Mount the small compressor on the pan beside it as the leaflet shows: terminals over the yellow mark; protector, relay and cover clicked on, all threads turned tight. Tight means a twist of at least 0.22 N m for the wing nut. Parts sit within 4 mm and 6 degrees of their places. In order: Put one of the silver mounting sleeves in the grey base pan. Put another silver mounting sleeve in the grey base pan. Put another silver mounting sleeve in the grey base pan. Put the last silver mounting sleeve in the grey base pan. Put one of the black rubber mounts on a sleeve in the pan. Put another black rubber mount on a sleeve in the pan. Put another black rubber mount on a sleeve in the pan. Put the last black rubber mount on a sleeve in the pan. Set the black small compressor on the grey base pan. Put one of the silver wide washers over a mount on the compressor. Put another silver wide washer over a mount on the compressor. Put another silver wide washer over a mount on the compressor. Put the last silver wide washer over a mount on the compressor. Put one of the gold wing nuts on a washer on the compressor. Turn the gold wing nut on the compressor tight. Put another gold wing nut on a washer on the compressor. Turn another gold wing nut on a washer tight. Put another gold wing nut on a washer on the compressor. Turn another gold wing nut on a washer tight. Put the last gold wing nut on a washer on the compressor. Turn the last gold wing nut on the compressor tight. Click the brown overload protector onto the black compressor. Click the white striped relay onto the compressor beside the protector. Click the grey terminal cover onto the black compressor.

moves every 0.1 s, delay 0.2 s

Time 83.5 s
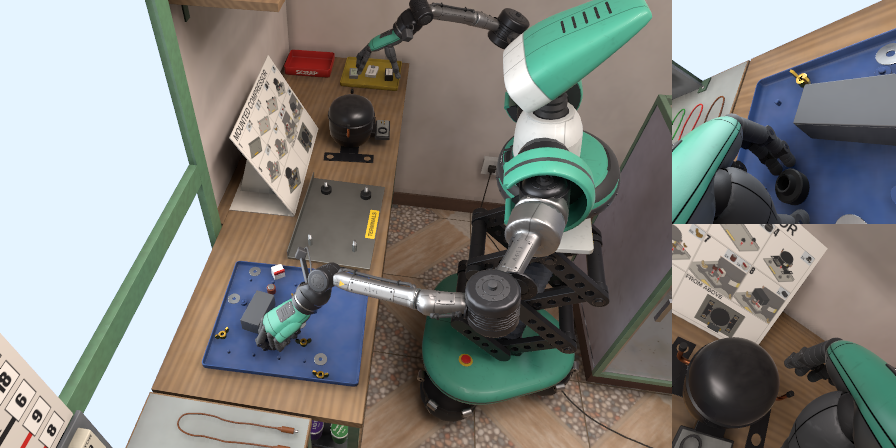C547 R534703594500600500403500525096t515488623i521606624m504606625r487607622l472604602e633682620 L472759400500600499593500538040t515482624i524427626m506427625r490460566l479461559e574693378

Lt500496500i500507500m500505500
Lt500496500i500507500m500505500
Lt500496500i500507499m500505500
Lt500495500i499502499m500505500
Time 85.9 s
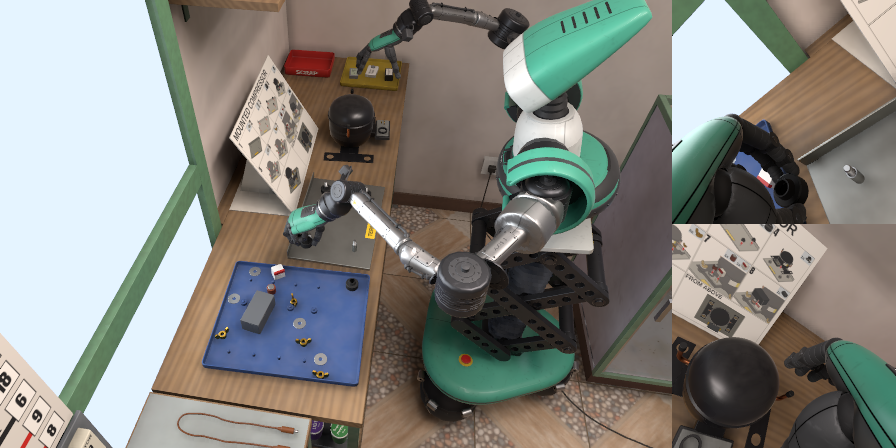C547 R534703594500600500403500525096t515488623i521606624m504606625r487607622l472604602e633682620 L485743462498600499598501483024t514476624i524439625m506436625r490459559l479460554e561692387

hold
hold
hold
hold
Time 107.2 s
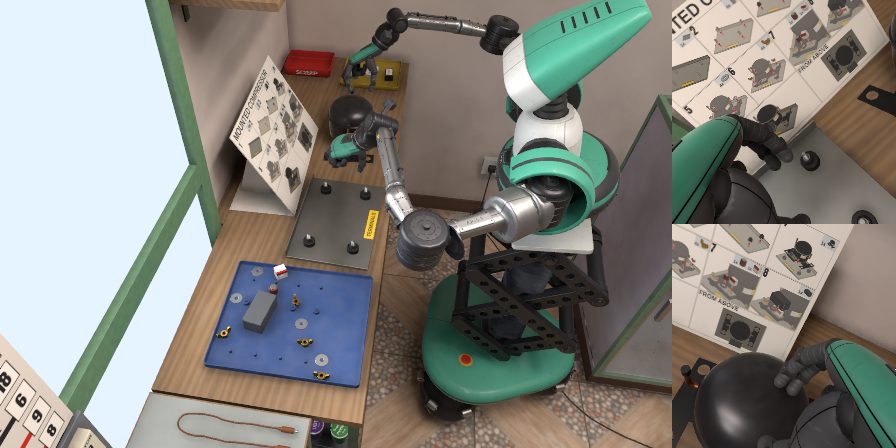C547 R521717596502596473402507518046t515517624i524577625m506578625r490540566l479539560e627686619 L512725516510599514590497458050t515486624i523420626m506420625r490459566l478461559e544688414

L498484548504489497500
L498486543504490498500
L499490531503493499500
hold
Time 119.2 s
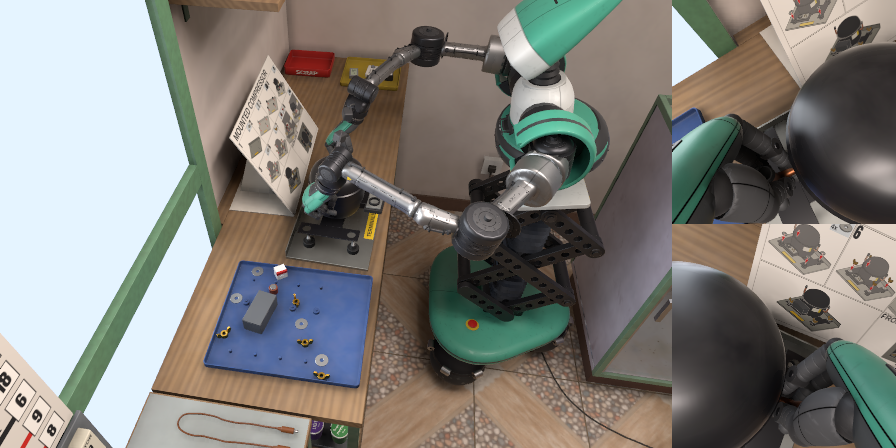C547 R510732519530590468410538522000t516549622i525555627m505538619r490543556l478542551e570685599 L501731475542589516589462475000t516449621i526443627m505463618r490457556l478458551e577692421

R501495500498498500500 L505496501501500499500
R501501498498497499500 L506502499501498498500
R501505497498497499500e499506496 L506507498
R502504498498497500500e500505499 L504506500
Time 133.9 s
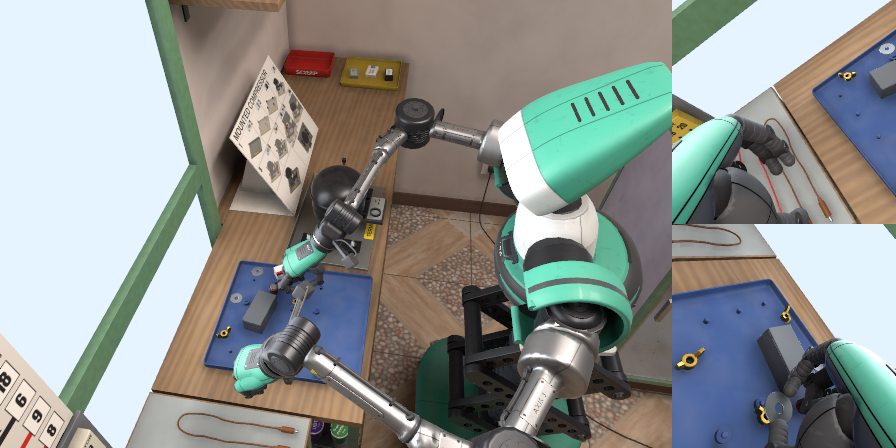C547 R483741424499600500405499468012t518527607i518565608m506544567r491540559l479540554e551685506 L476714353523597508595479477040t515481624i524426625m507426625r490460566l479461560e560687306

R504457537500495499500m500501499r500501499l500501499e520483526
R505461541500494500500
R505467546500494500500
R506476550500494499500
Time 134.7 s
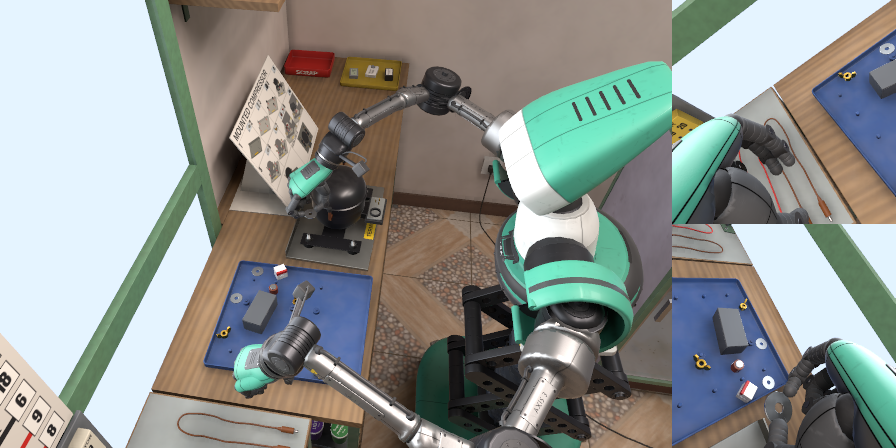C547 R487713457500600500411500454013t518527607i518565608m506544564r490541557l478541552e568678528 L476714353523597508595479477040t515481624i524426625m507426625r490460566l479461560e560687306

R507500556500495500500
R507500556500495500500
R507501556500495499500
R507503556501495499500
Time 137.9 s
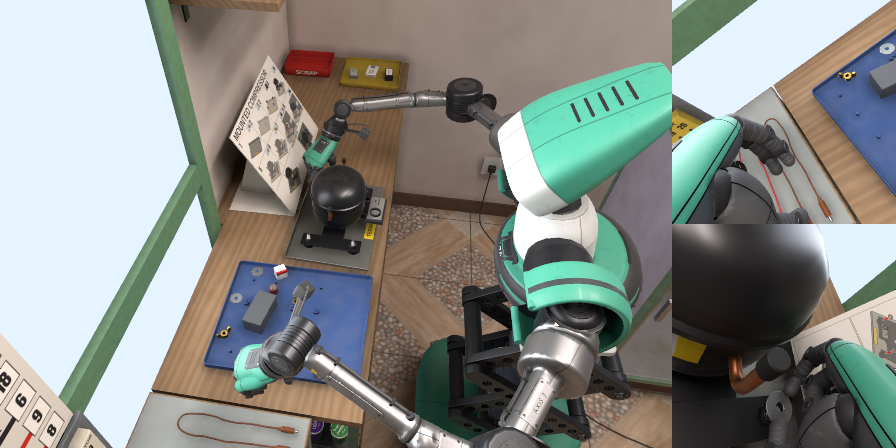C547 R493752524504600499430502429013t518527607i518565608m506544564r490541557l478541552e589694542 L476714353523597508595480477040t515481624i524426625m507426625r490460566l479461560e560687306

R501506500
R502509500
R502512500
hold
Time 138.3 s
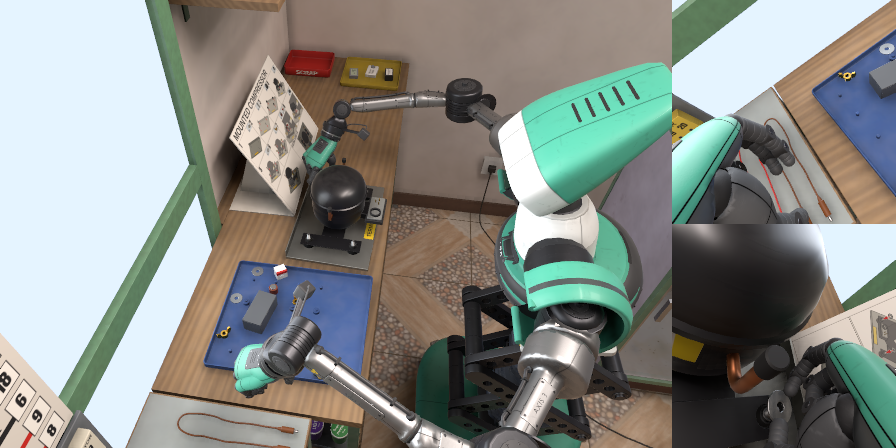C547 R492752524503600499430501429013t518527606i518565608m506544564r490541557l478541552e588694542 L476714353523597508595480477040t515481624i524426625m507426625r490460566l479461560e560687306

Rt500503500i500495498r500501500
Rt500503500i500497500
R501499500i500498500
Rt500503501i500497502m500499510r500498509l501498508
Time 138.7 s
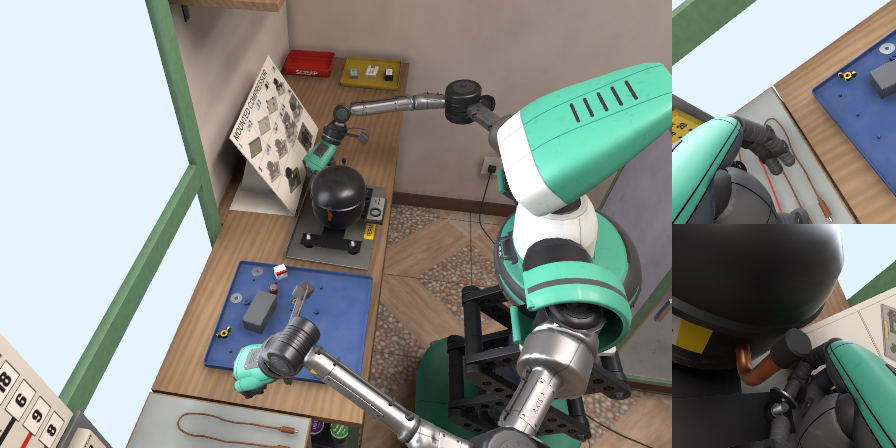C547 R493755523504600499430502429008t518529605i519560607m506544564r490541557l478541552e588695542 L476714353523597508595479477040t515481624i524426625m507426625r490460566l479461560e560687306

Rt500504501i500497501
Rt500504501i501496501
Rt500501500i500499500
Rt500501498i500497498m500501500r500500499l500500499
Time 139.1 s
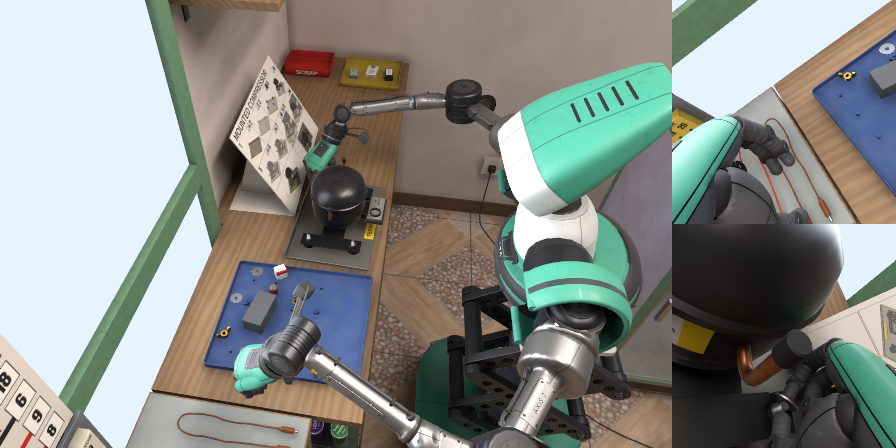C547 R493755523504600499430502429002t518533606i518557608m507543572r490540564l479539558e589695542 L476714353523597508595480477040t515481624i524426625m507426625r490460566l479461560e560687306

Rt500503497i500496497m500500497r500500497l500500497
Ri501496497
Ri501495498m500500497r500500497l501500497
Rm500500497r500500497l501500498
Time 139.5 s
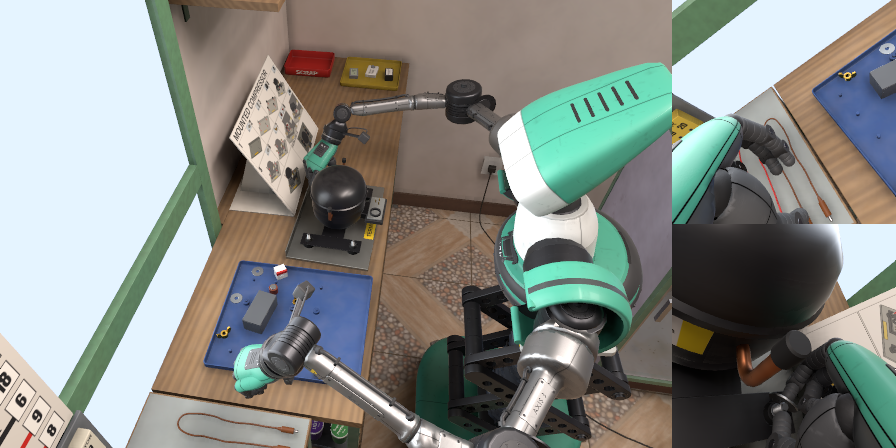C547 R493755523504600499430502429002t518534606i518557608m507544574r490540566l479539559e588695542 L476714353523597508595480477040t515481624i524426625m507426625r490460566l479461560e560687306

Rm500500497r500500497l500500498
Rt501503499m500500497r500500497l500500498
Rm500500497l500500498
Rm500500497r500501498l500501498
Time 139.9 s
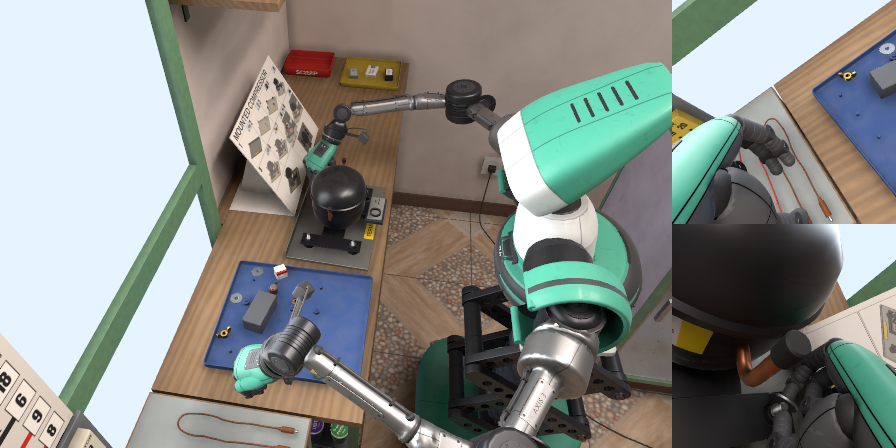C547 R493755523504600499430502429001t517534606i519557608m507544569r490540561l479539555e588695542 L476714353523597508595480477040t515481624i524426625m507426625r490460566l479461560e560687306

hold
Rt500503499m500501498l500501499
Rr499501499l500501499
hold
Rr500501499
Rr500501499
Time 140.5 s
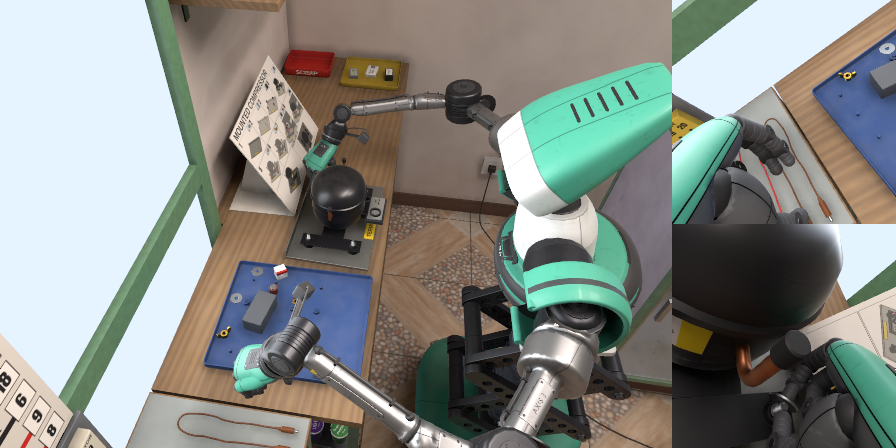C547 R493755523504600499430502429002t517534606i519557608m507545564r490541558l478541552e588695542 L476714353523597508595479477040t515481624i524426625m507426625r490460566l479461560e560687306

hold
hold
hold
hold
hold
Rt501503499
hold
hold
hold
hold
hold
hold
hold
hold
hold
hold
hold
hold
hold
hold
hold
hold
hold
hold
hold
hold
hold
hold
hold
Ri501495497
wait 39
Rt501503499
hold
hold
hold
R501498500t501504498i501494497
R501497500t501505498m500500499r500501499l500500499
R500496500l500501499
R500496500m500500499r500501499
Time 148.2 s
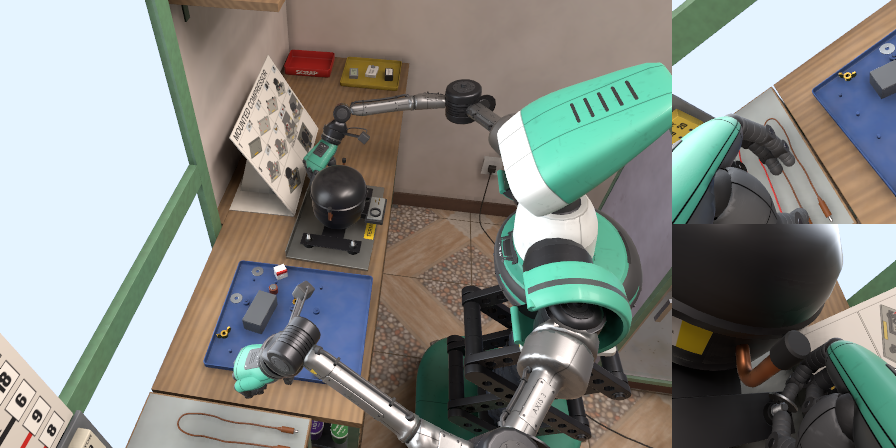C547 R493755523504600499430502429002t518534606i518557608m507545564r490542557l478541552e588695542 L476714353523597508595479477040t515481624i524426625m507426625r490460566l479461560e560687306

R500495500
R501495500
R501495499t501505498i501494498
R501496499
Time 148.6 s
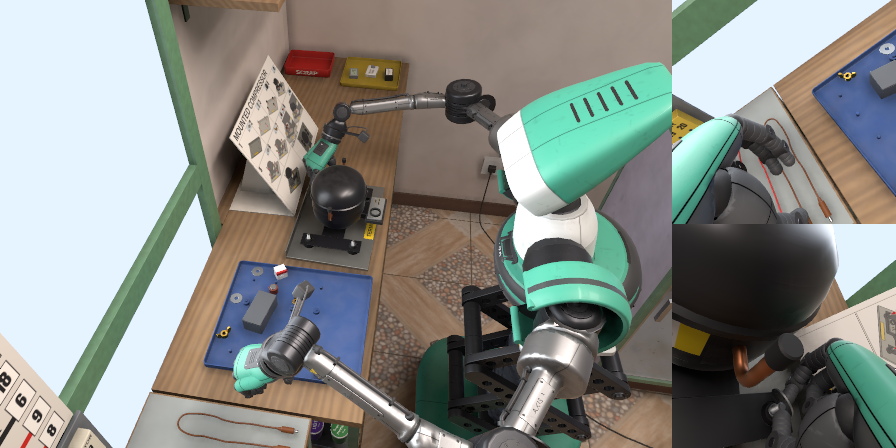C547 R493754524504600499430502429000t518535606i519555607m507545563r490543556l478542551e589695542 L476714353523597508595479477040t515481624i524426625m507426625r490460566l479461560e560687306

R500497499t501505498
R500497499t500504499i500498499
Rt500502499i500499499m500500501r500499501l501499501
R500498499m500500503r500499502l501499502
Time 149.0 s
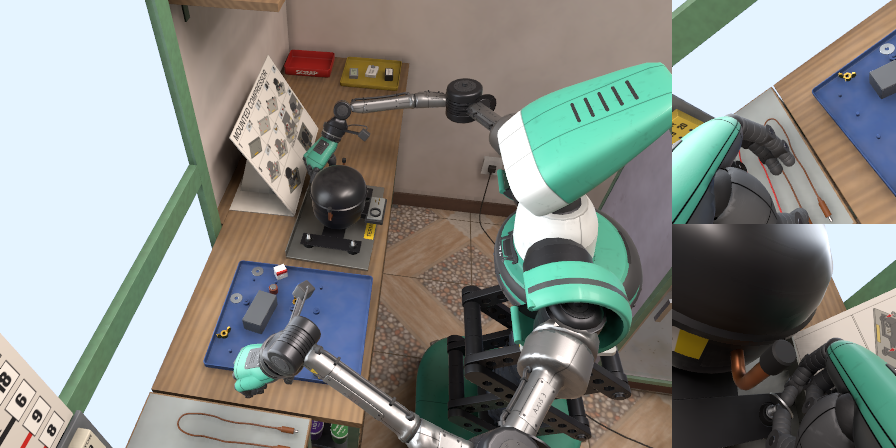C547 R493753524504600499430502429000t518536606i519553607m507545563r490543556l478542551e589695542 L476714353523597508595480477040t515481624i524426625m507426625r490460566l479461560e560687306

R499497499r500499503
Rm500499503l500499502
R499497499t501504498i500499500
Rt500504498i500498500
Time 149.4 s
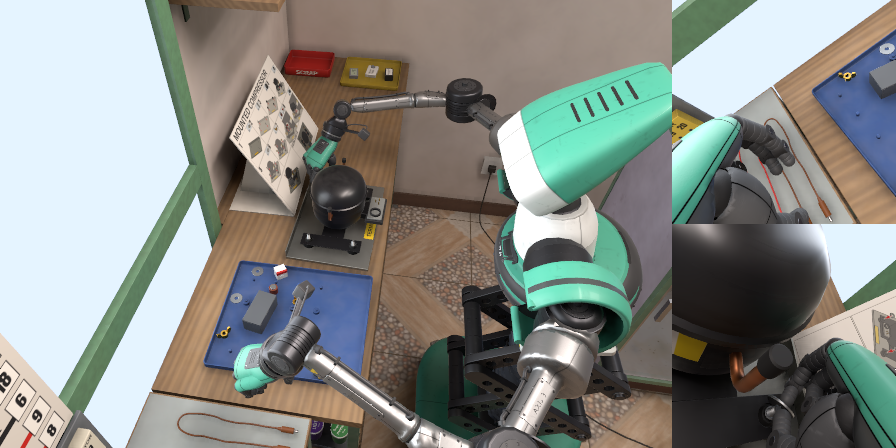C547 R493752524504600499430502429000t518536607i519553607m507545565r490542558l479541553e589694542 L476714353523597508595479477040t515481624i524426625m507426625r490460566l479461560e560687306

R500499499
Rt499501500
hold
Rt500501500i500498499r500500501
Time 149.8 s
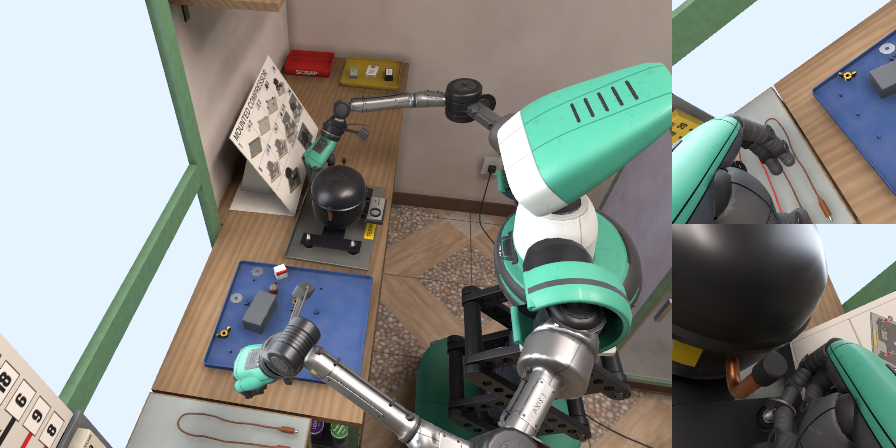C547 R492751523504600499430502429000t518538606i519552607m507543567r490542559l478540554e588694542 L476714353523597508595479477040t515481624i524426625m507426625r490460566l479461560e560687306

Rm500500501
R500491500
R500477500t500502499
R500461501499501501500
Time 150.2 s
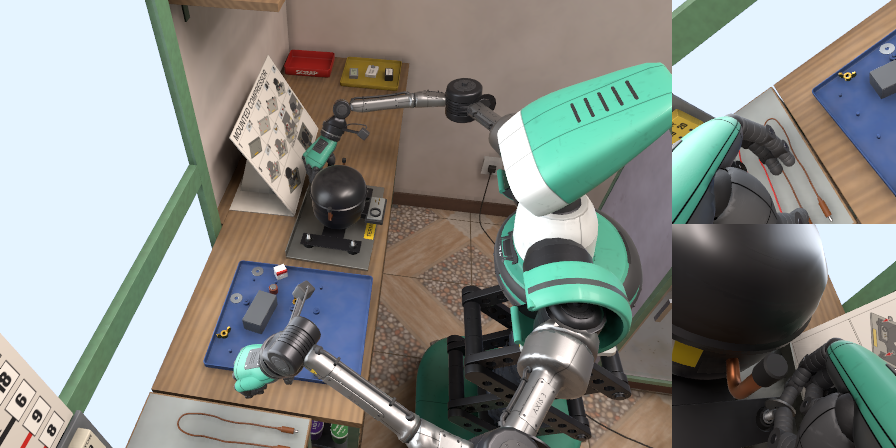C547 R492751523504600499430502429000t518538606i519552607m507543567r490542560l478540554e588694542 L476714353523597508595479477040t515481624i524426625m507426625r490460566l479461560e560687306

R500449500499503502500
R501444496499504502500i500498499
R502444489499504502500e505484502
R503454475498504502500e506486502
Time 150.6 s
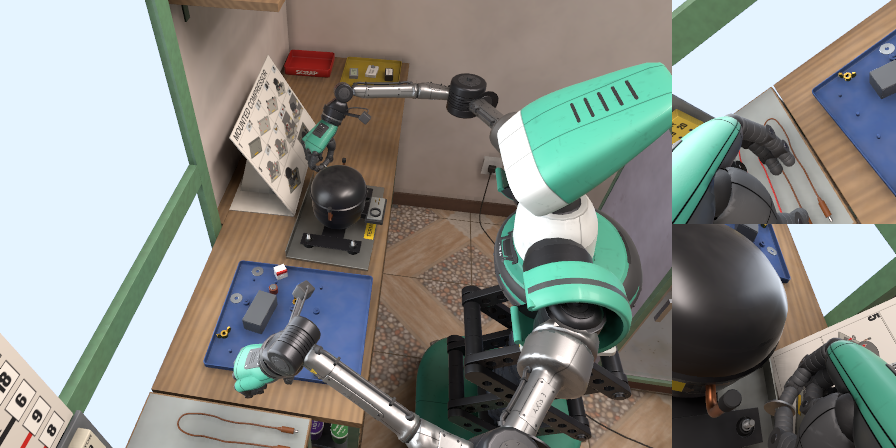C547 R492735523502600498428500431000t518538606i519552607m507543568r490542560l478540554e590691543 L476714353523597508595479477040t515481624i524426625m507426625r490460566l479461560e560687306

R505469460498504502500e506489502
R507485449498504502500i501497499
R507493444499504503500
R507498442499504503500t501502499i501497498m500501499r500500499
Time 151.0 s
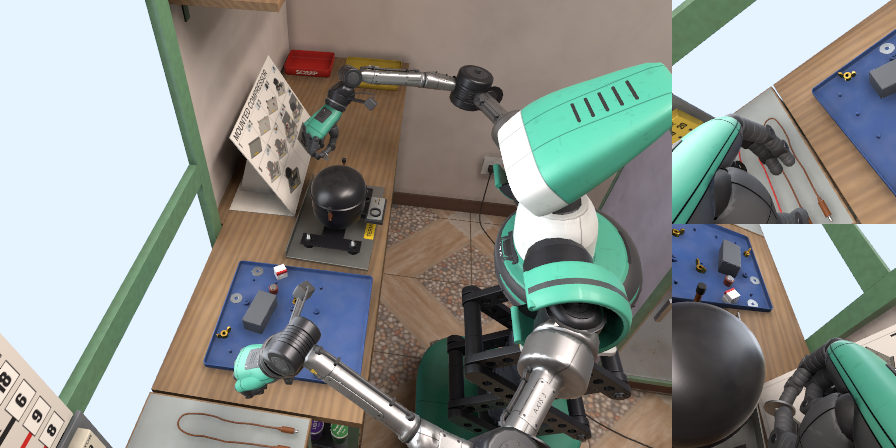C547 R494719511499600496424496435000t518538606i519552607m507543568r490542560l478540554e592686544 L476714353523597508595479477040t515481624i524426625m507426625r490460566l479461560e560687306

R507499442498504502500t501503499i500497498
R507499442498504502500i500496498m500501498r500500498l500501499
R507500442498504502500t501504498m500500497r500501497l500501498
R507502442499504502500t501504499e483496493
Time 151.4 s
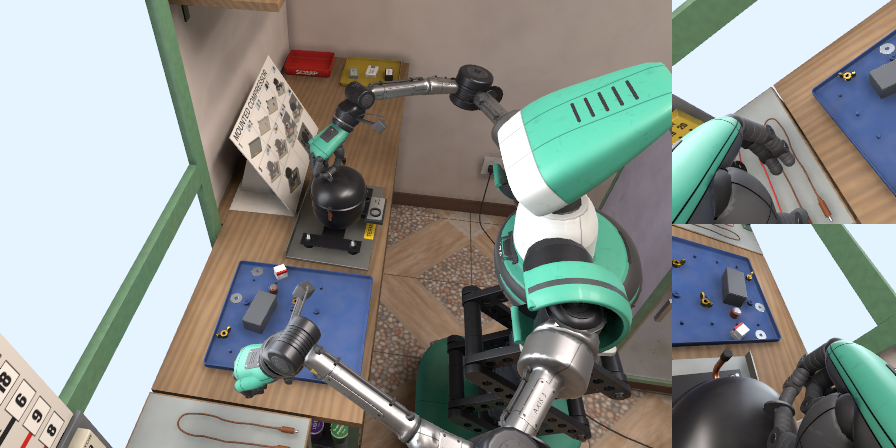C547 R496718491495600495421493439000t518538606i520551607m507544567r490542560l478540554e592685544 L476714353523597508595479477040t515481624i524426625m507426625r490460566l479461560e560687306

R507507443499504502500t501504498i501496497m500500498e480495491
R507513445498504503500t500503499i500498498e479496489
R507521448498504503500t500502499m500500501r500499501l501500501
R507530452498504503500m500500502r500499502
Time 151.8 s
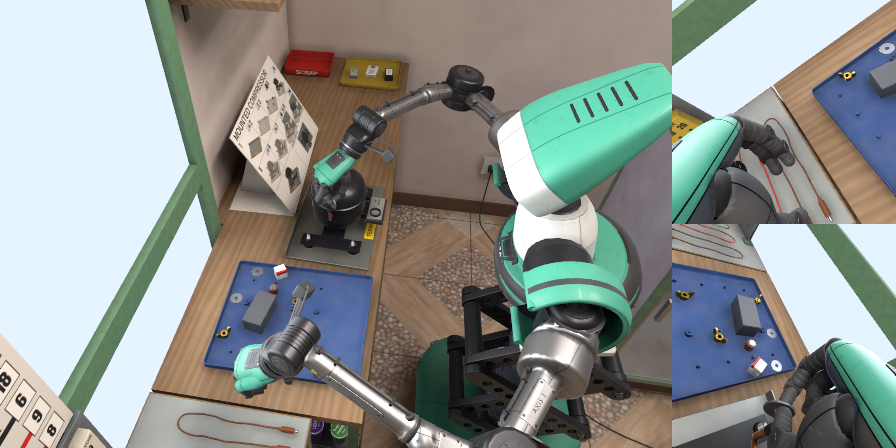C547 R499719468492600494418490444000t518538606i519551608m507544564r490543557l478541552e585684541 L476714353523597508595479477040t515481624i524426625m507426625r490460566l479461560e560688306

R506539456499504502500m500500503l501499502
R505543461499504502500
R505544464499504503500i501497498
R506546465499503503500t501503499i501496498m500500499r499500499l500500499e478523482
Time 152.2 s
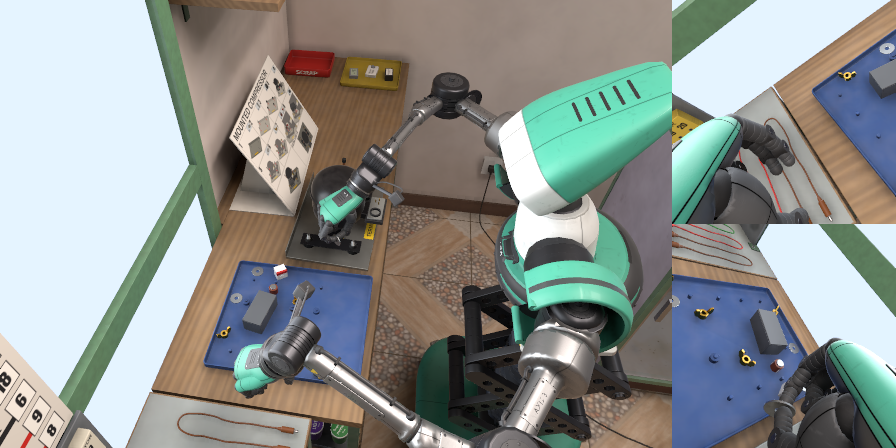C547 R502731448489599492415486448000t518538606i519552607m507544566r490542559l479541553e576687535 L476714353523597508595479477040t515481624i524426625m507426625r490460566l479461560e560687306

R506546466499503503500t501504499m500500498r499501498e478526478
R504545472499503502500t501504498i501495497m500500497l500501498e482527479
R503540481499503502500r500501498e490526484
R501530491t501505498
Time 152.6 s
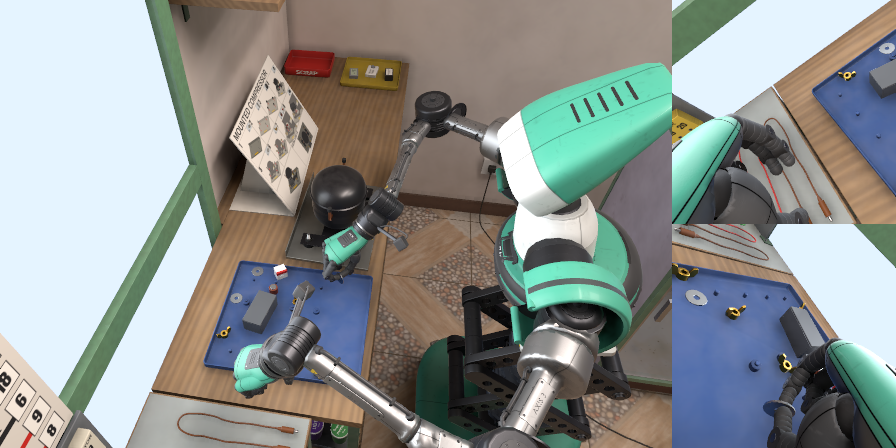C547 R504751432485598491414483453000t518538606i520551607m507544565r490542558l479541553e567696528 L476714353523597508595479477040t515481624i524426625m507426625r490460566l479461560e560688306

R501515497m500501499l500501499
Rt500503499i500496498
Rt501504499
Ri500495498
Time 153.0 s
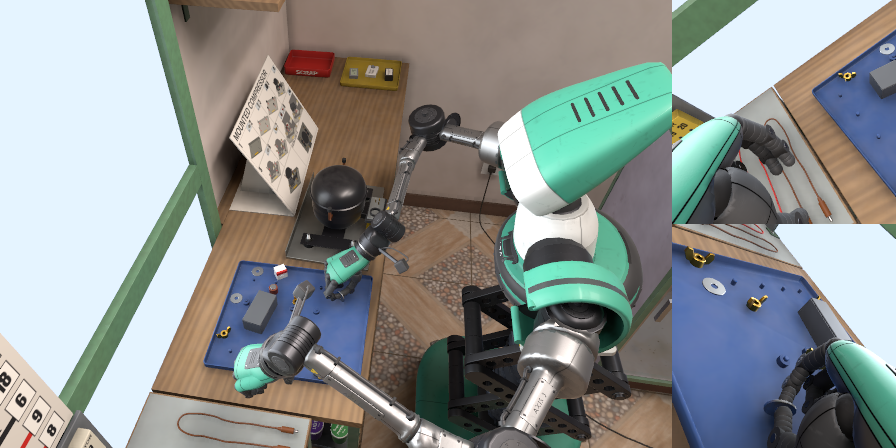C547 R504761428483598491413481455000t518538606i520551607m507545563r490543557l478542551e564703523 L476714353523597508595480477040t515481624i524426625m507426625r490460566l479461560e560687306

Ri501496498
Rt501501499i501499499
R500501501t500499500i500501500
R500500501t500498500
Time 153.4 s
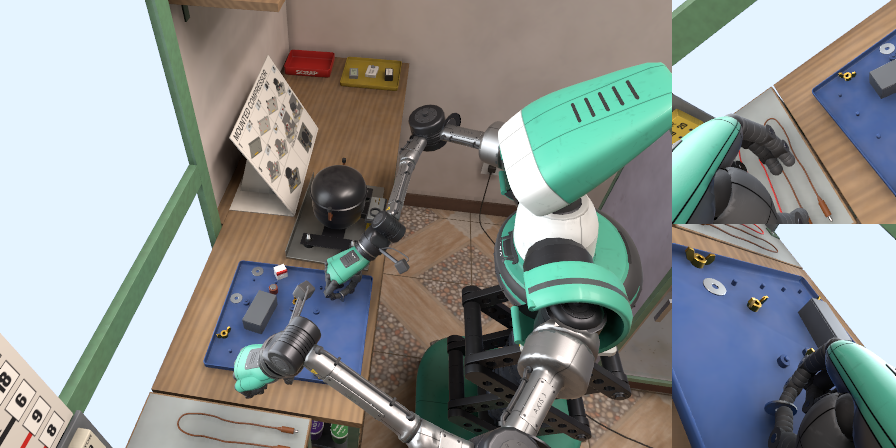C547 R504761428483598491413481455000t518538606i520551607m507545563r490543556l478542551e564703523 L476714353523597508595480477040t515481624i524426625m507426625r490460566l479461560e560687306

Rt500498500i500502500
Rt500497500i500503500
R500499500t500494500i499508500m500499502r500499501l500499501
Rt499489501i498513501m500499505r500498504l500500503
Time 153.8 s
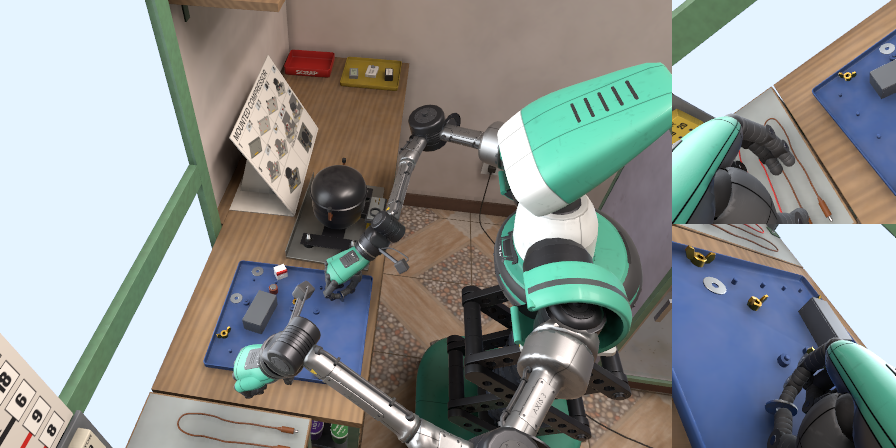C547 R504761428483598491413481455000t518536606i520553607m507545563r490543556l478542551e564703523 L476714353523597508595479477040t515481624i524426625m507426625r490460566l479461560e560687306

R501499500t499486501i497517500m499500506r500499504l500499504
Rt498482505i497518500m499500506r500497504l501498506
R501498501t498486506i498515503m500500505r500499505
R501498501t499492503m500499505l500499502
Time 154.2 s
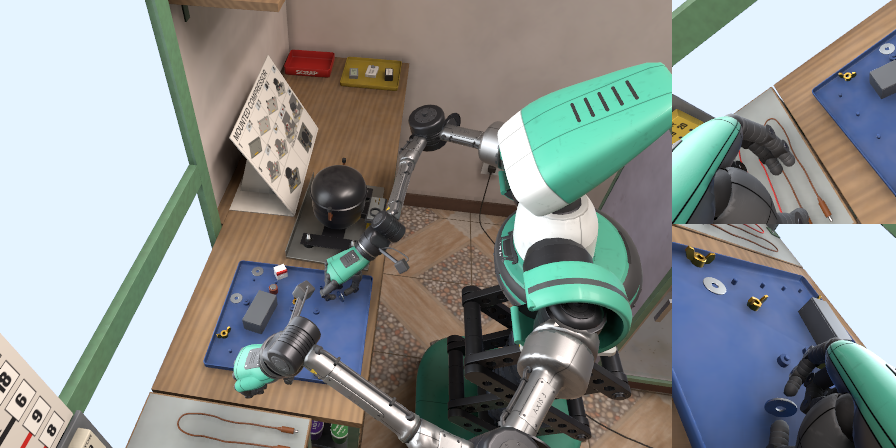C547 R504761429483598491413481455018t517524607i517568607m506545568r490541560l478541554e564703523 L476714353523597508595480477040t515481624i524426625m507426625r490460566l479461560e560687306

R502498501i499504503r500501503l500500502
R502497501r500500502
R502495501501500499500r500500502
R502491501503500495500
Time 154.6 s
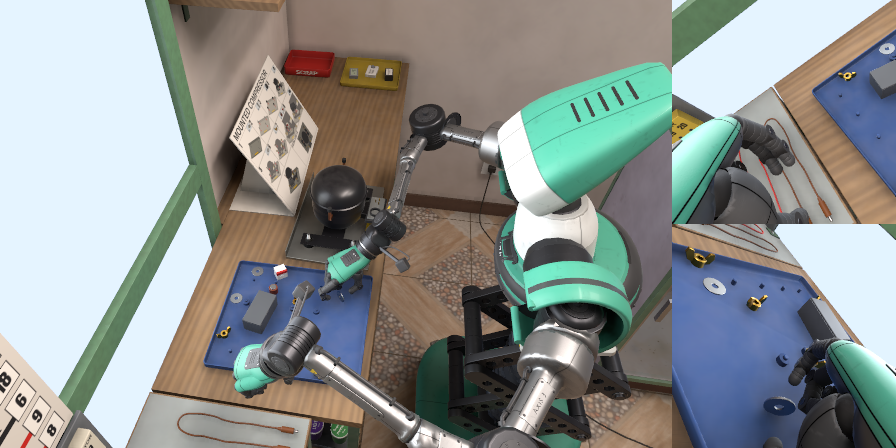C547 R505760429483598491413481455034t515513611i515580611m506544574r490540565l478540558e564703524 L476714353523597508595480477040t515481624i524426625m507426625r490460566l479461560e560687306

R503486500505500491500
R503483500506500489500l501499500
R504483500506500489500
R503489501504500492500
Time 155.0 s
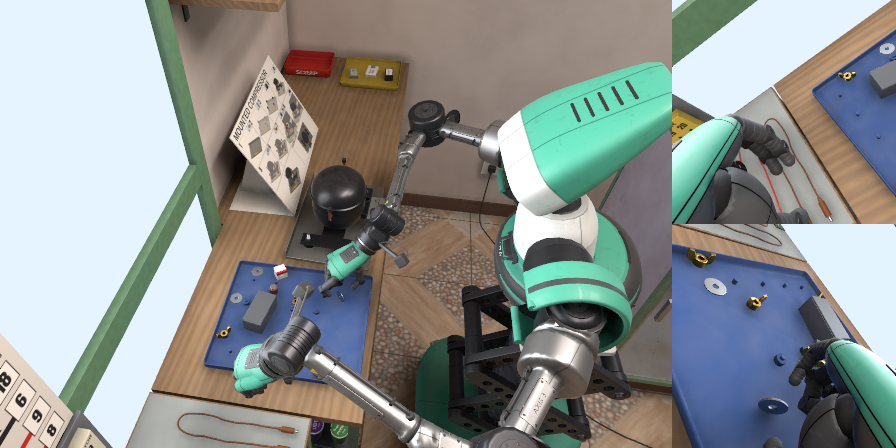C547 R506756429491600496412490454034t516513610i515580611m506544574r490540566l478540559e563700523 L476714353523597508595479477040t515481624i524426625m507426625r490460566l479461560e560687306

hold
hold
hold
R503507499e500500500
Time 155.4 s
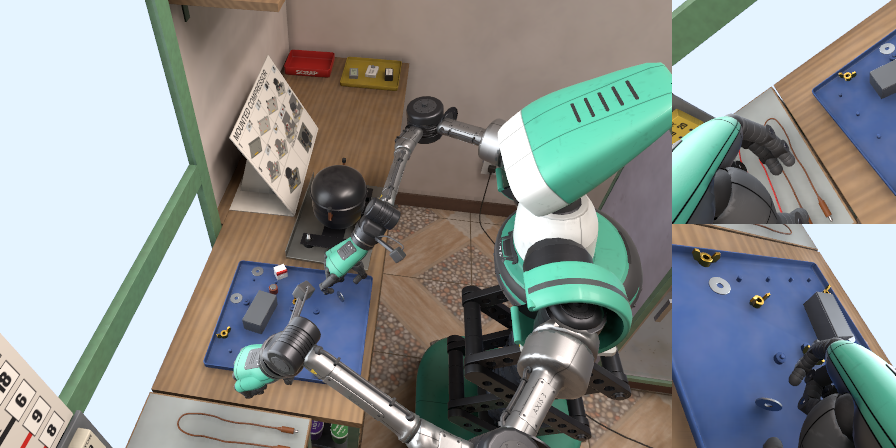C547 R507753430500600500411500454034t516513610i515580611m506544574r490540566l479539559e560695521 L476714353523597508595480477040t515481624i524426625m507426625r490460566l479461560e560687306

R507513499
R509513500
R509508502
R508503503
R506501504
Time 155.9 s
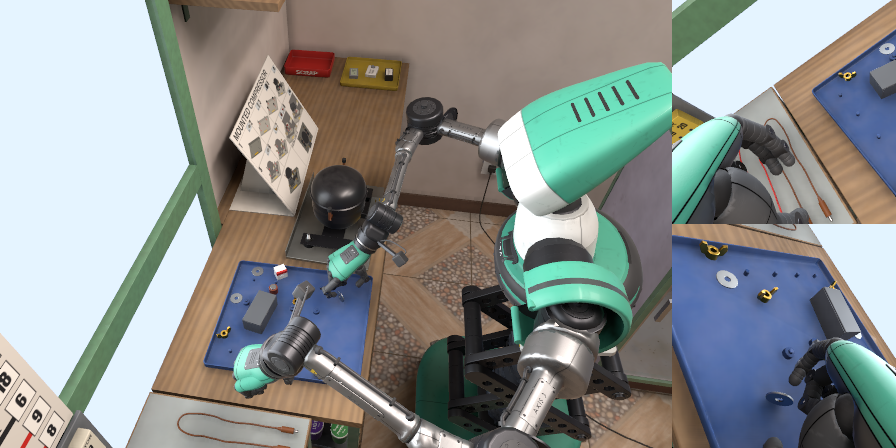C547 R509756430500600500411500454034t516513610i515580611m506544574r490540566l479539559e561696521 L476714353523597508595480477040t515481624i524426625m507426625r490460566l479461560e560687306

R505500504
R504499503
R499495502
R493491500
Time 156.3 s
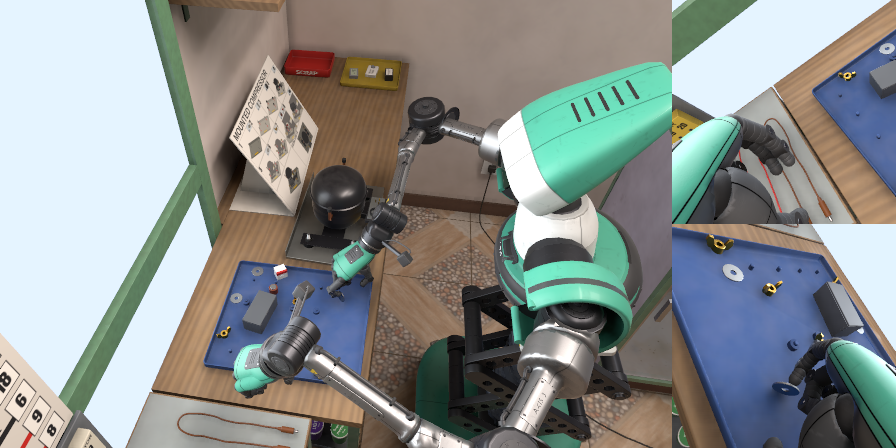C547 R512757431500600500411500454034t516513610i515580611m506544574r490540566l479539559e562697523 L476714353523597508595479477040t515481624i524426625m507426625r490460566l479461560e560687306

R490488498
R490488497499500500500
R493492498
hold
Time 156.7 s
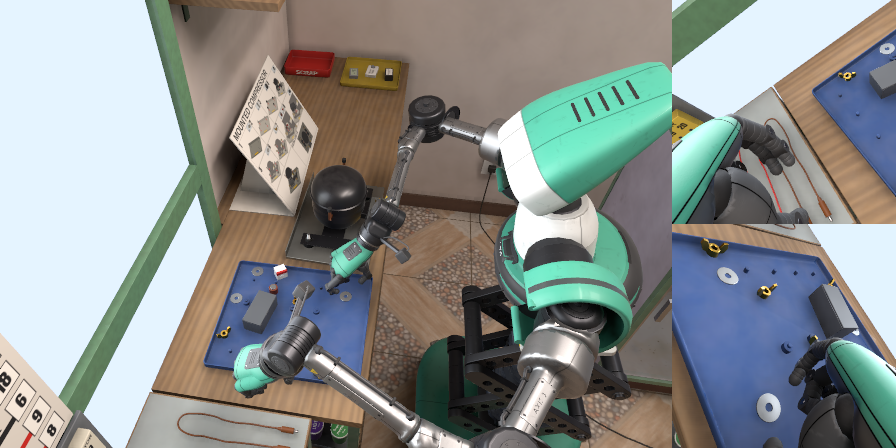C547 R511755431500600500411500454034t516513610i515580611m506544574r490540566l479539559e562696522 L476714353523597508595480477040t515481624i524426625m507426625r490460566l479461560e560687306

hold
hold
R501508500t501505496i501495496
R501516500501500500500
R502521500
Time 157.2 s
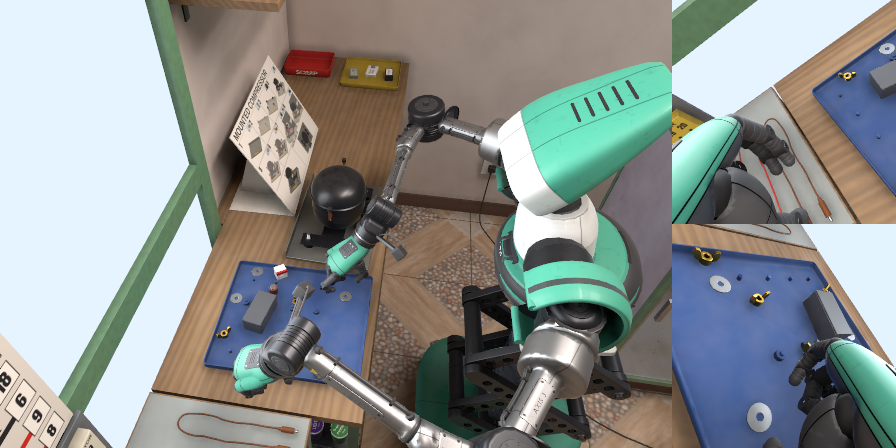C547 R508753431500600499411500454034t516513610i515580611m506544574r490540566l479539559e561695522 L476714353523597508595480477040t515481624i524426625m507426625r490460566l479461560e560687306

R501520500t500502499e499506498
R501519500t500504499i501497499m500500498r500501498l500501499
R500515500t500501500i500499500m500500501r500501500l500501500
R500509500t500503500i500497500m500500499r500500498l500500499
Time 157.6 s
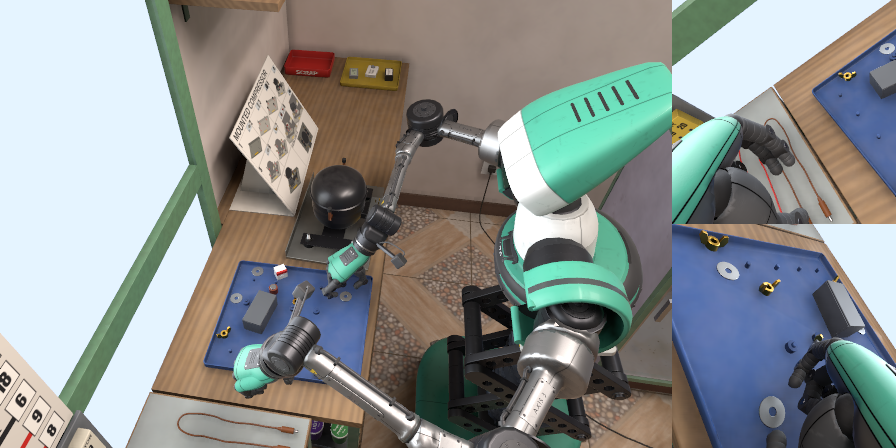C547 R509759431500600500411500454027t517518607i516576607m506544574r490540566l479539559e561698521 L476714353523597508595479477040t515481624i524426625m507426625r490460566l479461560e560687306

Rt500499500i500501501m500500501r500500501l500500501
Rt500499500
Rt500498500i500502501l500500501
hold
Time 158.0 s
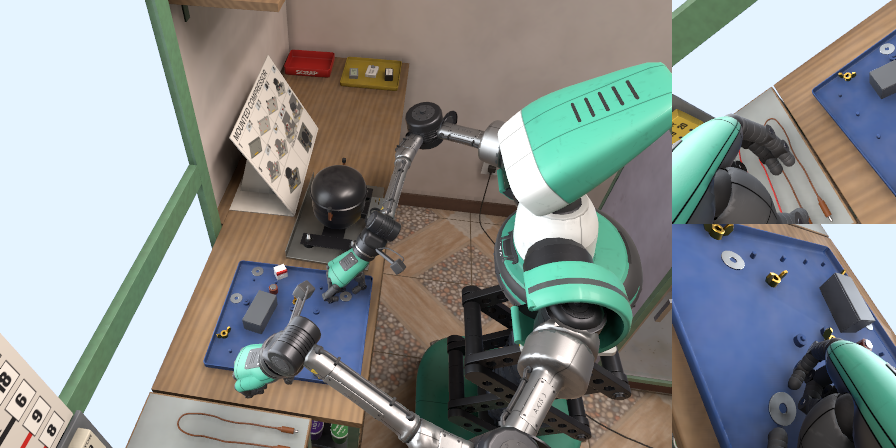C547 R509764431500600500411500454024t516520606i517574607m506544574r490540565l479539559e561700521 L476714353523597508595480477040t515481624i524426625m507426625r490460566l479461560e560687306

Rt500504500i500496501
hold
hold
Ri501495500
Rt501503500
